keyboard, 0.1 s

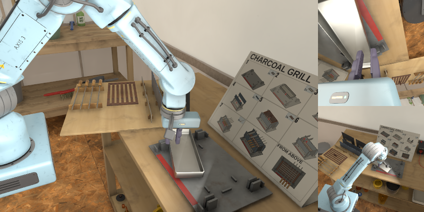R 34 438 610, -6 100 4, -99 -6 -10, 18. Base. Camera 510, 0 47 88, 100 -1 0

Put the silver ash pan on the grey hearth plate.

> d1 f6 s1 j1
